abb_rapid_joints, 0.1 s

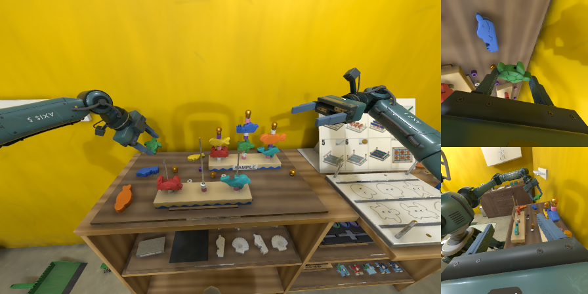R joints 80 52 -55 58 -27 99 -72, 510 -271 272, -14 98 -15, 99 14 0, 91. L joints 106 48 -102 80 -71 61 108, 612 228 135, 39 -38 -84, 89 -10 45, 65. Torso joints 279. Base. Camera 119 -5 410, 86 -4 -52, -5 -100 0
T_ROB_R: MoveAbsJ [80.0,51.6,-54.6,58.5,-26.7,99.4,-71.6], vmax, fine, tool0;
T_ROB_R: g_MoveTo 91.2;
T_ROB_L: MoveAbsJ [106.3,47.8,-101.6,80.0,-71.3,60.6,108.3], vmax, fine, tool0;
T_ROB_L: g_MoveTo 65.3;
Set_torso [278.8];
Set_base [0.0,0.0,0.0];

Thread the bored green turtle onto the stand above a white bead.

T_ROB_L: MoveAbsJ [111.0,48.8,-102.8,92.7,-82.1,56.9,109.7], vmax, fine, tool0;
T_ROB_L: g_MoveTo 62.3;
